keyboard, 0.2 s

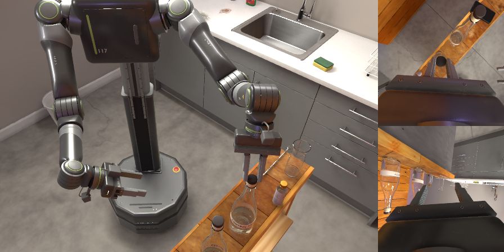R -152 826 566, 87 46 16, -28 20 94, 70. L 167 663 480, -4 91 -42, -100 0 10, 25. Camera 937, 0 71 71, 100 0 0

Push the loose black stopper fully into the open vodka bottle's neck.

R> d1 L> r1 z25
